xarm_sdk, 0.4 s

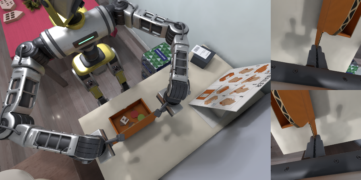R 515 -164 188, -1 9 -100, 100 -6 -2, 2. L 528 138 186, -2 -9 -100, -100 3 1, 2. Base. Camera 611 -49 800, -37 20 -91, 57 82 -5
right.set_servo_cartesian([515.2, -163.5, 188.0, -179.0, -4.9, 86.5])
right.set_gripper_position(16)
left.set_servo_cartesian([528.4, 138.1, 186.1, 179.1, -4.9, -91.9])
left.set_gripper_position(15)
base.move(0.0, 0.0, 0.0)

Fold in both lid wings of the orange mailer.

right.set_servo_cartesian([505.5, -161.6, 188.0, -180.1, -4.6, 77.1])
right.set_gripper_position(23)
left.set_servo_cartesian([518.0, 137.8, 186.1, 180.2, -4.8, -82.5])
left.set_gripper_position(23)
